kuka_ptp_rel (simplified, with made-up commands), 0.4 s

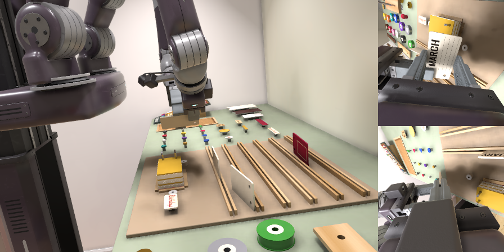R joints 14 14 51 107 69 47 -78, 331 -100 143, 3 70 -71, -2 -71 -70, 2. L joints -24 29 29 123 114 45 -91, 295 -77 135, -2 -71 -71, 2 71 -71, 55. Torso joints 748. Base. Camera 275 -832 292, 5 97 -23, 99 -9 -12

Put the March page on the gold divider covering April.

R: PTP_REL {A1 -0.05, A2 -0.02, A3 0.04, A4 0.02, A5 0.11, A6 0.00, A7 0.01}
R: GRIP(14.9)
L: GRIP(51.2)
